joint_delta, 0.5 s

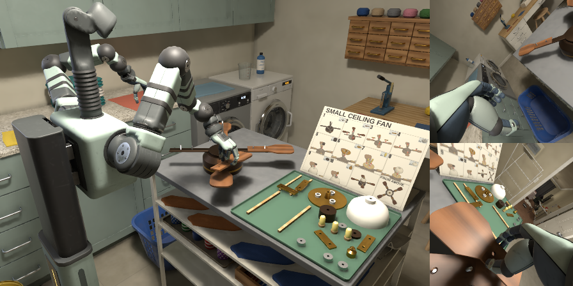R joints 146 -8 29 112 56 -31 80, 453 -189 149, 4 1 -100, 15 -99 0, 33, tips 13 16 104, 20 61 105, 5 61 105, -8 36 47. L joints 170 62 44 123 79 -9 -28, 426 331 282, 0 0 -100, -99 -17 0, 48, tips 13 -9 104, 17 -70 106, 4 -70 105, -10 -71 103. Torso joints 728. Base. Camera -314 -928 712, 62 66 -42, 72 -69 -1

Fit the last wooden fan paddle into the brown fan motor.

R557476567550452584406485t503523494i499490498m499490497r500500500 L500500500500500500500501t500500500i501500499m500499501r500500500 B500500500
